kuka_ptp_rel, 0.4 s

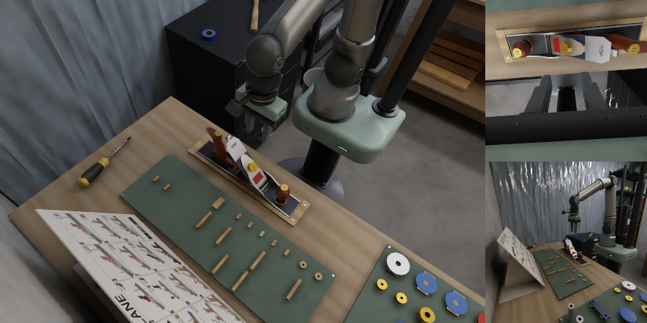R joints 11 1 5 119 0 60 -6, 414 -42 1038, 0 0 -100, 0 -100 0, 38. Torso joints 481. Base. Camera 846 237 1639, -46 -34 -82, -62 78 3

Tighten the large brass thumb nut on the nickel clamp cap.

END
